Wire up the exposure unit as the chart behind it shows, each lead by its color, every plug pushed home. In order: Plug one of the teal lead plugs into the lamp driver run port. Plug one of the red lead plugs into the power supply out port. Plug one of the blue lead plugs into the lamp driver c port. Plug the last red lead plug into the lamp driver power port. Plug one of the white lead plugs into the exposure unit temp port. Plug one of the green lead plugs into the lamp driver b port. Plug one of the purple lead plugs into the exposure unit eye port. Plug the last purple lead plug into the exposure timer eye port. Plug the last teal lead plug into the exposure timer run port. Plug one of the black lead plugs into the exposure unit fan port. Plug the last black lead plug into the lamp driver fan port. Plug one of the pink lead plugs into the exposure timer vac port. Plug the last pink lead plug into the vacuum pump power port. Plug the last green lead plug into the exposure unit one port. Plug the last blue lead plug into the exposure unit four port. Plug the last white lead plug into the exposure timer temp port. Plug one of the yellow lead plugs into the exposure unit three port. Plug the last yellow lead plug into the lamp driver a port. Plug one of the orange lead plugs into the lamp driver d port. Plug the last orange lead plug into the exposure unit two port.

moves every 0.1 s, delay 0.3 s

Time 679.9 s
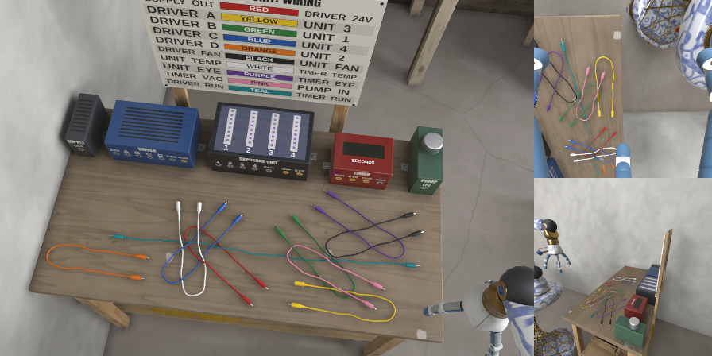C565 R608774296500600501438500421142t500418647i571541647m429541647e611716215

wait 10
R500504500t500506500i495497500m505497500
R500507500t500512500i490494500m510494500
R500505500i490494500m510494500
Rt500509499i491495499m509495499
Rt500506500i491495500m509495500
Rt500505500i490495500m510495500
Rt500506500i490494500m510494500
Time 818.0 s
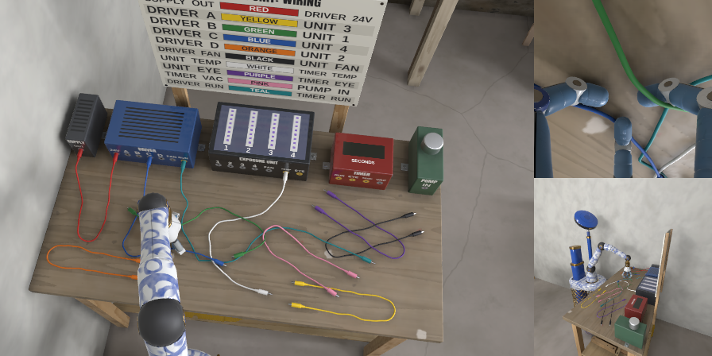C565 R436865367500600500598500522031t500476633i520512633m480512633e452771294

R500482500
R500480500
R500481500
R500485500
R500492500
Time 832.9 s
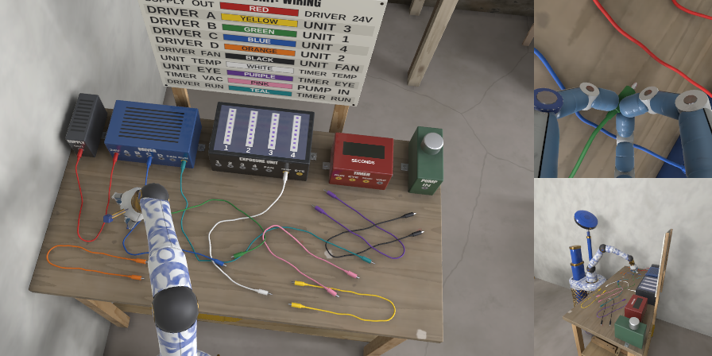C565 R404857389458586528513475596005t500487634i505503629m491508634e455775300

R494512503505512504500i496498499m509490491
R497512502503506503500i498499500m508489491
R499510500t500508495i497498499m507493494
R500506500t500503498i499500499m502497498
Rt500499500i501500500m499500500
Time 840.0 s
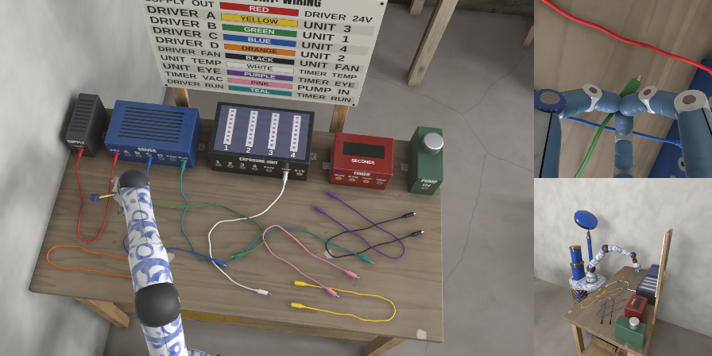C565 R406852398475593528537482591001t500490633i505502630m493506634e445779304

R502498512509531502500
R502499512514529501500
R501500511518527500500
R501501509521524499500
R501501509521521498500
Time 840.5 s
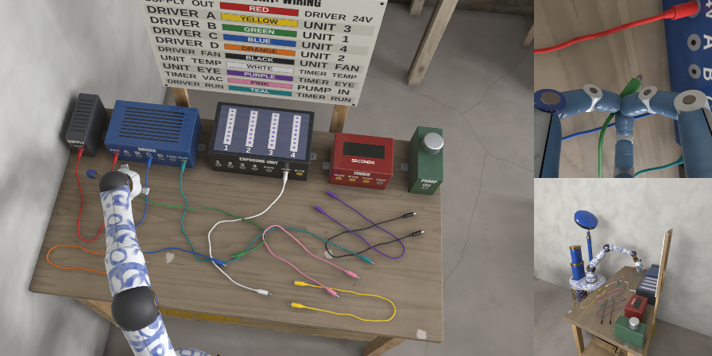C565 R408851406496588547582476552001t500490633i505502630m493506634e433778300

R501502516515513498500
R502505522508506498500
R503505516
hold
R500499500501500500500t500507495i493497495m511492491
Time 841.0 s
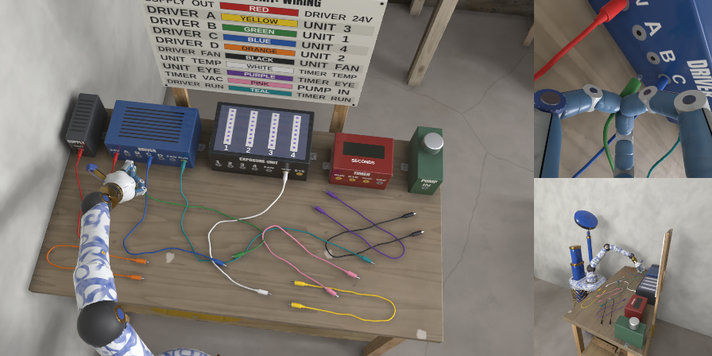C565 R410852415516571569592465516001t500490633i505502630m493506634e418783296

Rt500506496i494497497m509493493
hold
R499498504
R498498508500501500500
R501501508
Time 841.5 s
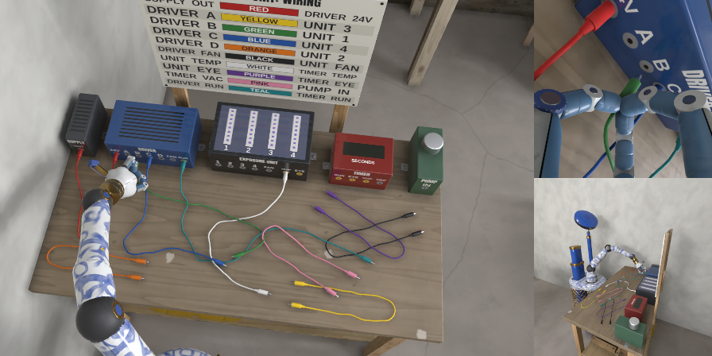C565 R409852416516570569592465515001t500490633i505502631m493506634e417784297

R503503506
R503502504
R501501504i494497496m510493492
R500499504t500507495
R500499505t500508495i493497495m511492491
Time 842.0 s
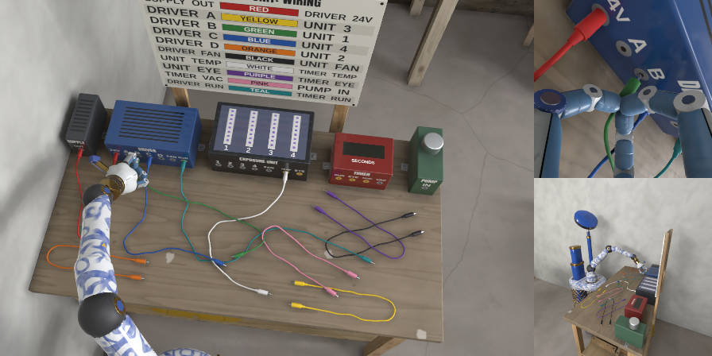C565 R410853419516570569592465514001t500490633i505502631m493506634e417786300

Rt500509494i492496494m512492490
Ri491496494m513492489
hold
hold
R501500504
R502499507
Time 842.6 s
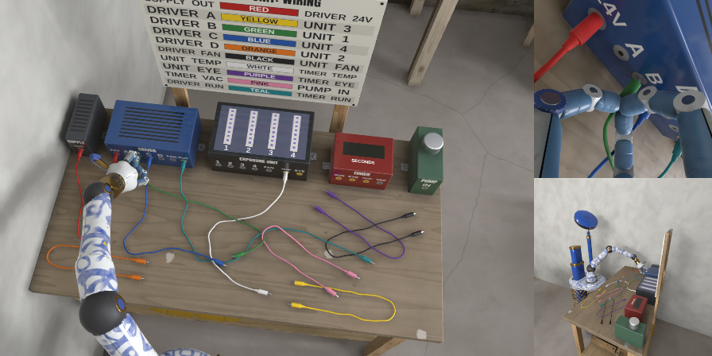C565 R410853420516570569592465514001t500490633i505502630m492506634e417787301

R502499509
R502500510500500500500
R502500511
R502500510
hold
hold
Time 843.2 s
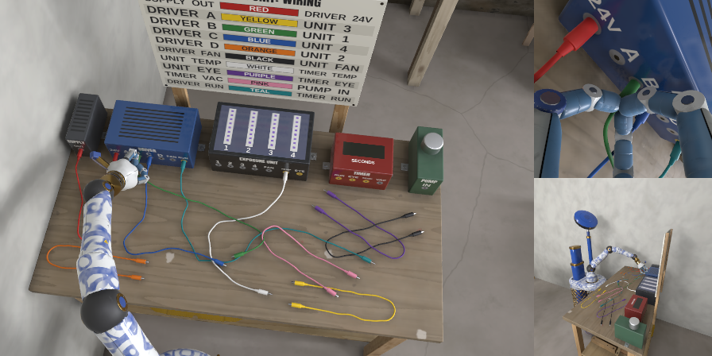C565 R410852422516571569592465515001t500489633i504502630m491505634e418788303

R502501505
R502501502i493496495
R501501501t500506496i497498497m510494492
R501501500t500500498i504503500m502499496
R501501499t500496500i509505502m497502498
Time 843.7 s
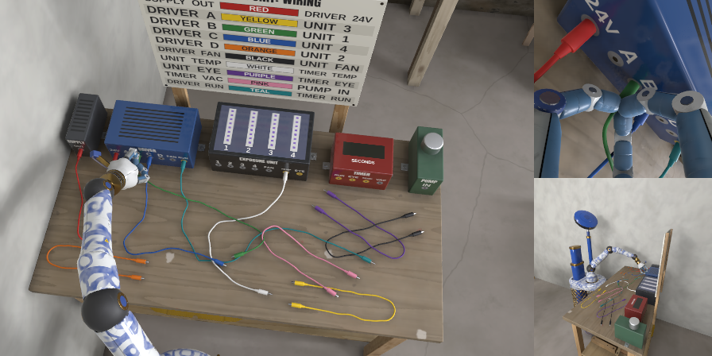C565 R410852422516571569592465515001t500489633i503502630m491505634e418788303

R501500498t500495500i509506503m495502499
R500496495t500495501i508505503m494502500
R499493493t500498500m494502501
R498489489t500497500i504502501m493504501
R497485485i502501500m497502501
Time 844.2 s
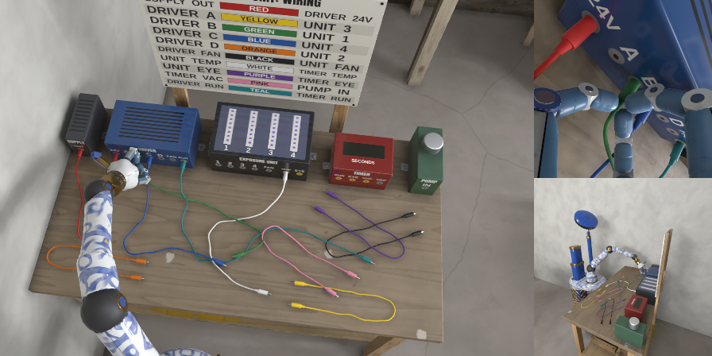C565 R410852421516571569592464515012t500485632i512507632m488507632e418787302

R497479480m499501500
R496477479m501500500
R498485486
hold
hold
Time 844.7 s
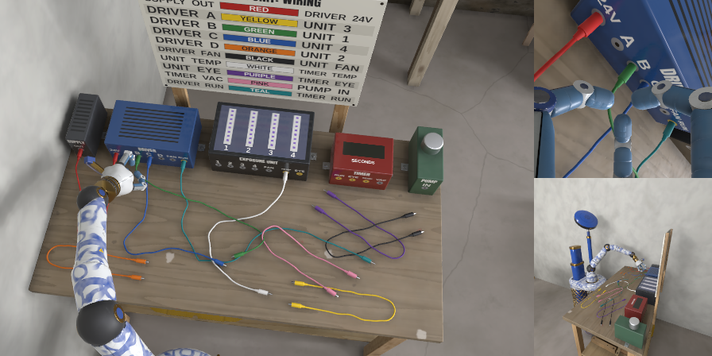C565 R408843412516570569592465515020t500482632i515509633m483509633e419780293

hold
hold
B501492500
B503477500
B504463500
B505453501
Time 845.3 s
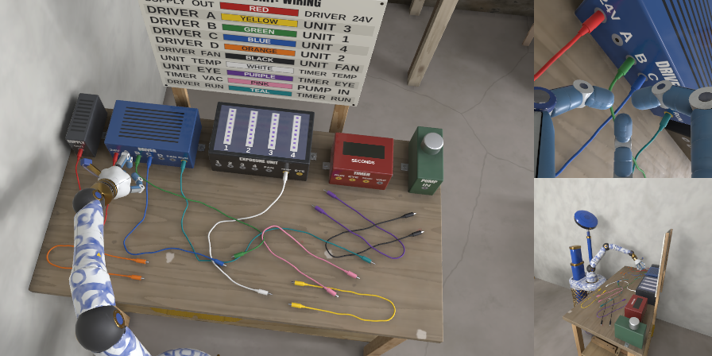C565 R409842411516571569592464515020t500482632i515509633m484509633e421779292

B506449501
B506449500
B505455500
B504466501
B502481501
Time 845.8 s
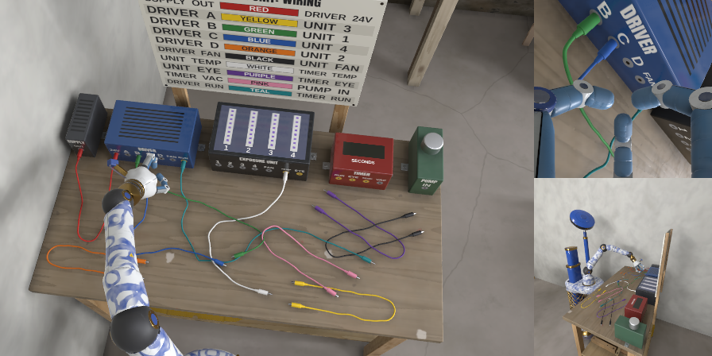C565 R435842411516571569592465515020t500482632i515509633m484509633e446779292

R498500500
hold
hold
hold
hold
